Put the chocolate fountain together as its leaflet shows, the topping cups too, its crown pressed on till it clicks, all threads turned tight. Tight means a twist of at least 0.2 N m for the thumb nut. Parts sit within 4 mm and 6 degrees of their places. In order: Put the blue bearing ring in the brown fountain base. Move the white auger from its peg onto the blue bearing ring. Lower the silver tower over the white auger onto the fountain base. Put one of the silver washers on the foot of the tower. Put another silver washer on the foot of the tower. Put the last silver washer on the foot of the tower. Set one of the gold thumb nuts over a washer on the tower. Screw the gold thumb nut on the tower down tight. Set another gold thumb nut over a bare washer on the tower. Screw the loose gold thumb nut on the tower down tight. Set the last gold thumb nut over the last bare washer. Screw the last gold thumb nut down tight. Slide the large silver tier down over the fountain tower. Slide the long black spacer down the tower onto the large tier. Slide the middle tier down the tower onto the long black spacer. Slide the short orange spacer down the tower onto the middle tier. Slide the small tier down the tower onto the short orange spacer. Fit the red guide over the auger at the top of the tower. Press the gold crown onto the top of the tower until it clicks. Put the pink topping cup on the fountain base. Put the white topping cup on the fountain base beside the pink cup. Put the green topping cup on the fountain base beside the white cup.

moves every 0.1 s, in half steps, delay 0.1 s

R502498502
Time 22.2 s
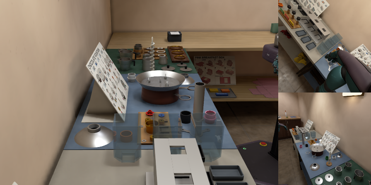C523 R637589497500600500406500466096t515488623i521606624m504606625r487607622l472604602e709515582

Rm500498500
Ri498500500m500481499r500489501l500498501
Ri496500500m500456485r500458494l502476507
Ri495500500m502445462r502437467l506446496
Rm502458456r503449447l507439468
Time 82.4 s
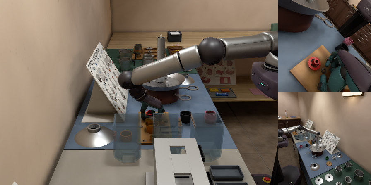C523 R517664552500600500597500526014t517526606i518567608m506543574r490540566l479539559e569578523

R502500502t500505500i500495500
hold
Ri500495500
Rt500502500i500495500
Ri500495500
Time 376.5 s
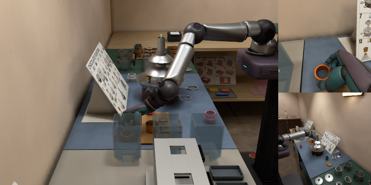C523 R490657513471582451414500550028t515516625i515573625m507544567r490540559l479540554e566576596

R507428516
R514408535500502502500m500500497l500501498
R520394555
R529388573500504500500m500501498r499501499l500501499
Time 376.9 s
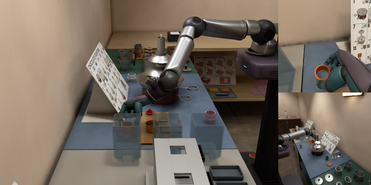C523 R491645517470582451414500551028t515516625i515573625m507544564r490541557l478541551e566567603

R533388586500506500500
R538390591500506500500
R539392595500506500500r500502499e529410593
R540394599500506498500e537412595
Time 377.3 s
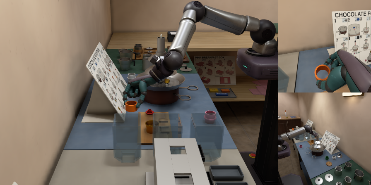C523 R496627530468581451416499554028t515516625i515573625m507545563r490542556l478542551e569551617

R540396601500508498500e544416592
R542398602500508498500
R542402603500508500500
R544404604500508500500
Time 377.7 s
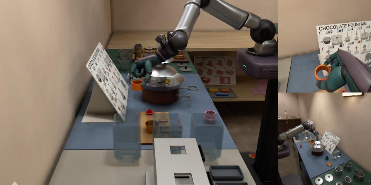C523 R501613544467582453418500557028t515516625i515573625m507545563r490543556l478542551e574541628

R543406608500508500500
R545408608500508498500e586426581
R547410609500508498500e593432579
R548412611500508500500e600436576
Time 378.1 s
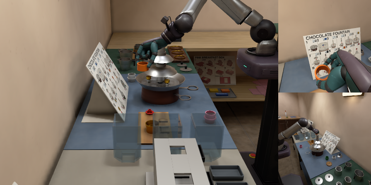C523 R508599561465582454420500561028t515516625i515573625m507545563r490543556l478542551e586528641

R548414611500508500500t500522496
R550418613500508500500
R550422615500508500500
R552426616500508500500e625460558
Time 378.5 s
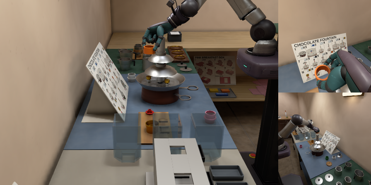C523 R516584581462582456424500565028t514516624i515573625m507545563r490543556l478542551e608515655

R553430618500508500500e625472558
R555434618500508498500
R556440623500508498500
R553454616500508500500
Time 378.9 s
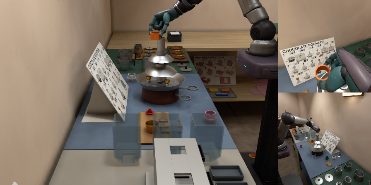C523 R523574597461582458426500568028t514516624i515573625m507545563r490543556l478542551e623512662

R548472603500508500500
R538494578
R525516551
R513536527
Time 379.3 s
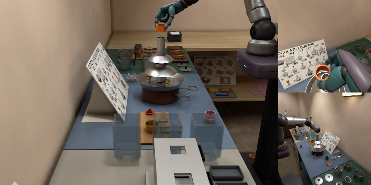C523 R530570613459582459429500570028t514516624i515573625m507545563r490543556l478542551e639513670

R506546511
R504542503
hold
hold
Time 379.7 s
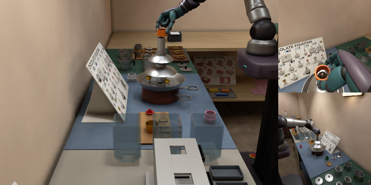C523 R531577615459582459429500571028t514516624i515573625m507545563r490543556l478542551e640514672

R502504500
hold
hold
hold
hold
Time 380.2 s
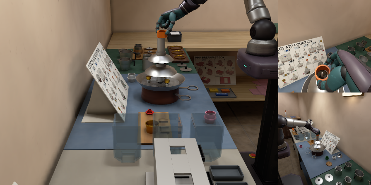C523 R531578615459582459429500571028t514516624i515573625m507545563r490543556l478542551e640514672

R502498498
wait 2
R498500498498500500500
R496502499
R494504501496500499500
R496506501
R500510502
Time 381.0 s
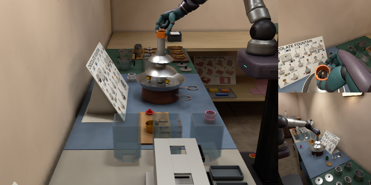C523 R530578615460582458429501571028t514516624i515573625m507545563r490543556l478542551e639514672

R502516500
R502528498
R502546498
R500558498
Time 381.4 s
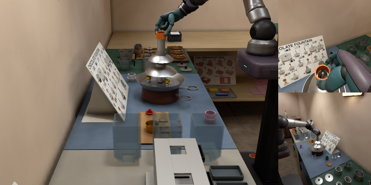C523 R530580615460581458429502571028t514516625i515573625m507545563r490543556l478542551e638515672

R502566500
R502564500
R502554500
R502540500
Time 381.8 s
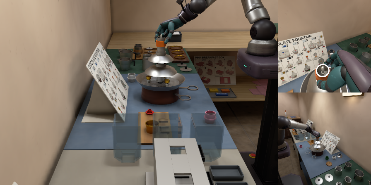C523 R530590615460581458429502570028t514516625i515573625m507545563r490543556l478542551e634517673

R502530500
hold
hold
R502502500
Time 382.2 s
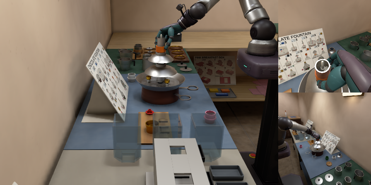C523 R530596615460581458429502570028t514516625i515573625m507545563r490543556l478542551e630518674

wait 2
Rt502517497i502484497
Rt501506499i501495499
Rt500499500i500501500
Rt500497500i500503500
Rt500495500i500505500
Rt500494500i500509500m500499505r500498504l500498504
Rt501497500i500507500m500499506r500499503l500499503
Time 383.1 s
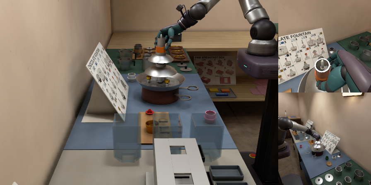C523 R530596615460581458429502571033t514513624i515576625m507545563r490543556l478542551e630519674

Rt501500500i500504500m500500507r500498507l501498506
R504498501m500500506r500499504l501500503
R513494508m500500505r500500504l500500503
R523490519r500500502l500500502
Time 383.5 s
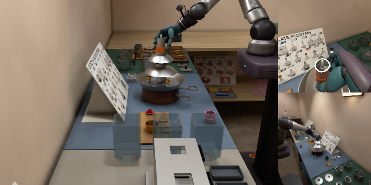C523 R530596615460581458429502571039t515510624i515583625m507544571r490541562l479540557e631519674

R533482531m500500502r500500502e555494510
R540476536
R542472538r500500502l501500501
R536474533r500499501
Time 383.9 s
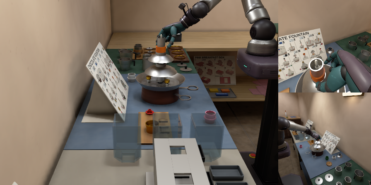C523 R534594619460581458429502571038t515510624i515583625m507544574r490541564l478540558e637518675

R526482523r500499501
hold
hold
R502498500
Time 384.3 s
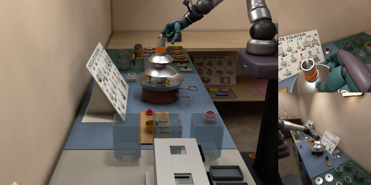C523 R538591624460581458429501571038t515510624i515583625m507544574r490540566l479540559e646517675

hold
hold
R493502517500502500500t500492500i500508500
R480508539500504500500
R459520568500508502500
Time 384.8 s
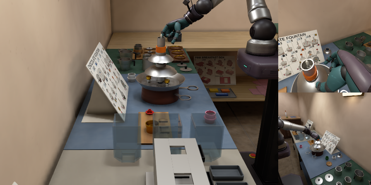C523 R538591625460581458429502571044t515507625i515587626m507544574r490540566l479540559e646517676

R441530589497512504500e471540533
R422544599497514504500e453554542
R410554601497514504500e439564543
R401562595499514504500e425570541
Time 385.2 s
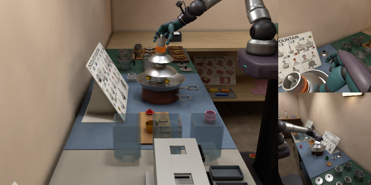C523 R530595636457580459433502574050t515503624i515591625m507544574r490540566l479540559e643522680

R396566588499514504500e416574535
R391568579499514504500e411580528
R389572573500514502500e408584521
R386574566500512502500e408588515
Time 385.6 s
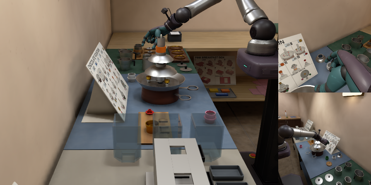C523 R513605651453579461438502579050t515502624i515591625m507544574r490540566l479540559e630533686

R385574562499512504500
R383576557499512504500
R382576555501512504500
R381578551501510504500e400594477
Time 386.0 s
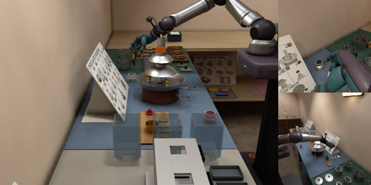C523 R492618662449578464444502583050t515502624i515591625m507544574r490540566l479540559e612550686

R379580546501510504500
R382584545499508504500
R389586540499508504500
R411584532
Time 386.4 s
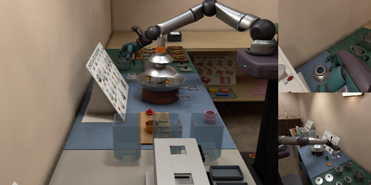C523 R473632670446577466448501585050t515502624i515591625m507544574r490540566l479540559e596565681

R435580522501506504500
R463570513
R483560505
R496540501e491538492
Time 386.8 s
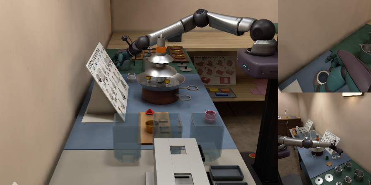C523 R462645674445577467450500586050t515502624i515591625m507544574r490540566l479540559e589575675

hold
hold
R502500500500500500500
hold
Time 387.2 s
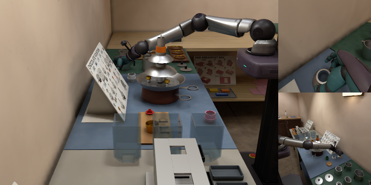C523 R462649674444576468450500587050t515502624i515591625m507544574r490540566l479540559e588578675

hold
hold
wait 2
R502508498t500505500i500495500
R502518498
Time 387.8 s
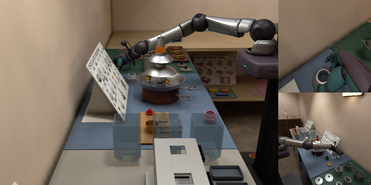C523 R462649674444576468450500587049t515503624i515590625m507544574r490540566l479540559e588578675

R502532498i500495500
R502538498t500504500i500495500
R502538498t500504500i500495500
R502530498t500504500i500495500
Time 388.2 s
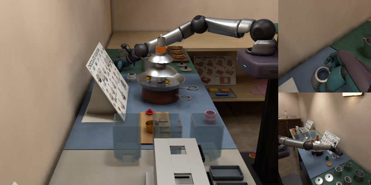C523 R462655674444576468450500587040t515509624i515583625m507544574r490540566l479540559e587582674

Rt500504500i500495500
Rt500504500i500495500
R500502498i500495500
Rt500504500i500495500
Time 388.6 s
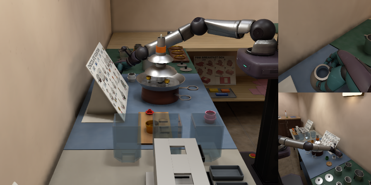C523 R462657674444576468450500587033t515513624i515578625m507544574r490540566l479540559e587583673

Rt500504500i500499500
R502498498t500503500i500496500
Rt501511499i502488498m500500498r500500498l500500499
Rt501518497i502481496m500500497r500500497l500500497
Rt501520496i502480495m500500497
Rt501521496i502479495m500500497r500500497
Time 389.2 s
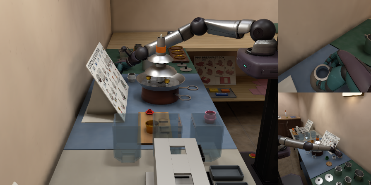C523 R461657674444576468450500587030t515515624i515575625m507544572r490540564l479540557e587583673

Rm500500497r500500497l501501498
Rm500500497l501501498
R502488498m500500497r500500497l500501498
R502472498
R506448499t502521496m500500497r500501497l500500498
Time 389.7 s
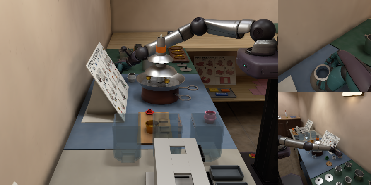C523 R461656674444577468450500587029t515515624i515575625m507544567r490540560l479541554e587583673

R517424497
R529400495m500500497r500501498l500501498e535430531
R544382492e546416537
R557372488e556408539
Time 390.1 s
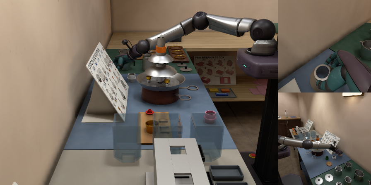C523 R464645674444576468450500587029t515515624i514575625m507544564r490541557l478541552e590576676

R566368484m500501499r499501499l500500499e563398534
R571368479e564396526
R574368475e569398521
R577370472e571400513
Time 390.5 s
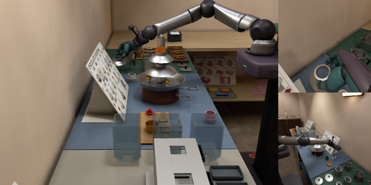C523 R474624672444576468450500587030t515515624i514575625m507545563r490542556l478542551e599561682

R577372470e574404508
R580376464
R579378460
R582380454
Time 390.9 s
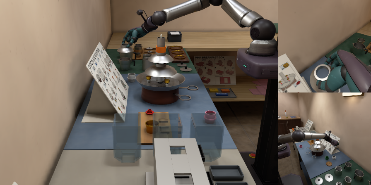C523 R486604667444576468450500587030t515515624i514575625m507545563r490542556l478542551e611545684

R583384446e575412480
R585388439e576418476
R584394430e573422471
R583400424e572426465
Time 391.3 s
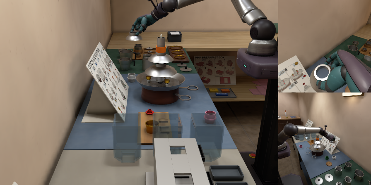C523 R500584658444576468450500587030t515515624i514575625m507545563r490542556l478542551e626527680

R585408414e569428460
R585418406e563434455
R583428396
R582442387
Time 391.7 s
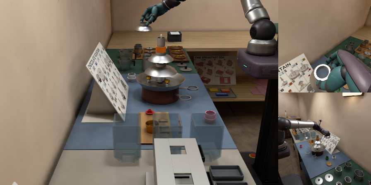C523 R512572646444576468450500587030t515515624i514575625m507545563r490542556l478542551e634518675

R580456379
R576474376
R568492376
R556512395
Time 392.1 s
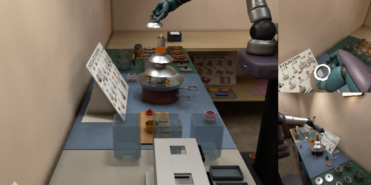C523 R524566628444576468450500587030t515515624i514575625m507545563r490542556l478542551e642510667

R539528422
R525542452
R513552476
R506556491
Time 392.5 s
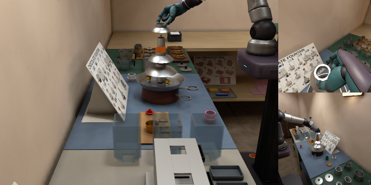C523 R530570615444576468450500587030t515515624i514575625m507545563r490542556l478542551e641505660

R502558498
R502546500
hold
hold
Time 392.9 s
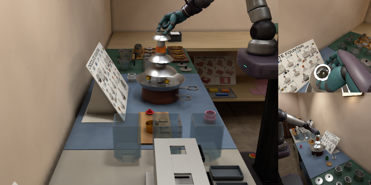C523 R530579615444576468450500587030t515515624i514575625m507545563r490542556l478542551e638505659

hold
hold
R502502500
R502504502
R502508502
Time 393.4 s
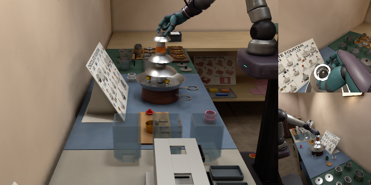C523 R530580615444576468450500587030t515515624i514575625m507545563r490542556l478542551e637505659

R502514500
R502526500
R502538498
R502546500
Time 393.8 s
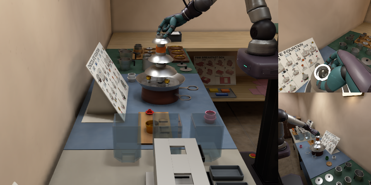C523 R530584615444577468450500587030t515515624i514575625m507545563r490542556l478542551e635506659

R502546500t500521496r500501500
R502540500
R502532500
R502520498
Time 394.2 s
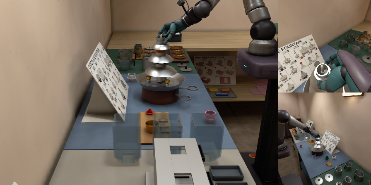C523 R530591615444576468450500587030t514515624i514575625m507545563r490543556l478542551e630508660

hold
hold
hold
hold
Rt501511499i501489499
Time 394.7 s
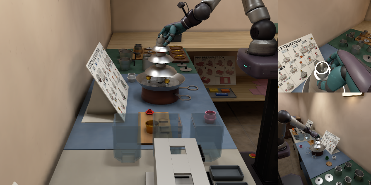C523 R530592615444576468450500587030t514515624i514575625m507545563r490543556l478542551e629508660

R502500500t499500500i500499500
Rt500498500i500502500
Rt500496500i500504500
Rt500493500i500508500m500499503r500499502l500499501
Ri500508500m500499507r500499504l501497503
Rt501498500i501504500m500498507l501498505
Rm500499507r500499507l501499503
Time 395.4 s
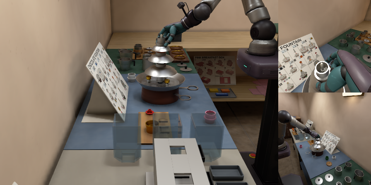C523 R530592615444577468450500587041t514508624i514584625m507544567r490542559l478539553e629508660

R507496503m500500505r500499505l500500502
R519492510r500499505l500500502
R533486518r500500502
R546478525l501500502
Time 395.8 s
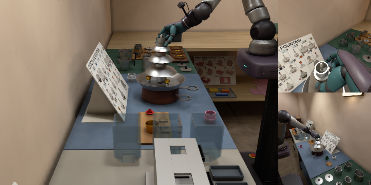C523 R531591615444576468450500587040t515509624i515584625m507543573r490540565l478539556e632507660

R552474528l501500502e579486501
R550474528
R539478520l500500502
hold
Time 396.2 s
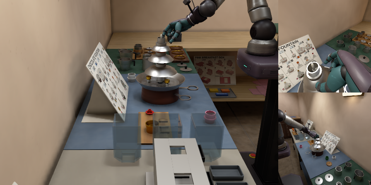C523 R539588620444576468450500587040t515509624i515584625m507543574r490541566l479539559e644505661

hold
hold
hold
hold
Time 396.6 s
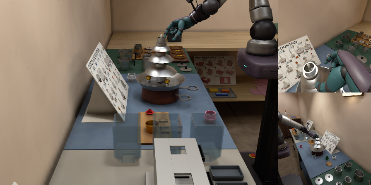C523 R541586621444576468450500587040t515509624i515584625m507543574r490541566l478539560e646505661

R516498491503500494500t500512500i500488500
R530498479506500491500t500509500i500491500l500500499
R547498454512500480500t500503500i500497500l501500500
R555502433515500472500t500502500i500497500
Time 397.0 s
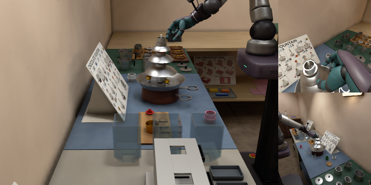C523 R544586618447580470450500587028t515517624i515576625m507543574r490541566l478539559e647504658

R544510417518500467500t500502500e471462417
R528518414518500467500e457458394
R512520415518500469500t500507499i500492499
R496520422515500472500t501521496i502479495m500500498r500500498l500500498e422484426
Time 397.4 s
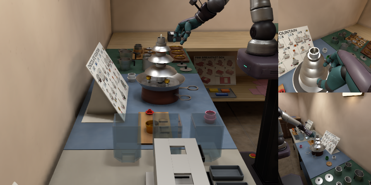C523 R550589607460589478450500587025t515519624i515573626m507543574r490541566l479539560e644499649

R484522432513500476500t500505499i500495499m499500500r500499500l500501500e394512470
R475528438510500479500t500495501i499507501m500500501r500500501l500500501e371534502
R471534440510500479500m500500502l500500501e355552511
R456546429512498478500e336568494
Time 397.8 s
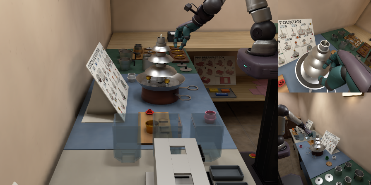C523 R548593596472595484451500587016t515525624i515568625m506543574r490540566l479539560e629499640

R440560418515498476500
R425576413515500476500i500501500
R417588411515500476500
R416594417512500480500
